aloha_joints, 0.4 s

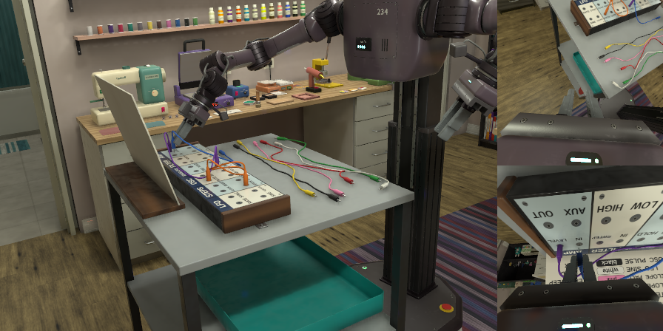R joints 49 52 -51 89 -49 -44 102, 663 -315 90, 66 -12 -75, 17 99 -1, 10. L joints 100 95 -90 99 -76 26 -123, 448 431 207, 32 -45 -83, -69 -71 12, 22. Torso joints 785. Base. Camera 1323 942 491, -56 -76 -33, -79 61 -6
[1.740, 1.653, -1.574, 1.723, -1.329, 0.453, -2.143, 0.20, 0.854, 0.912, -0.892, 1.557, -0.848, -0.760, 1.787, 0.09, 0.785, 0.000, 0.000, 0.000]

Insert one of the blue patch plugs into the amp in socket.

[1.740, 1.653, -1.574, 1.723, -1.329, 0.453, -2.144, 0.20, 0.851, 0.909, -0.895, 1.554, -0.840, -0.761, 1.782, 0.00, 0.785, 0.000, 0.000, 0.000]
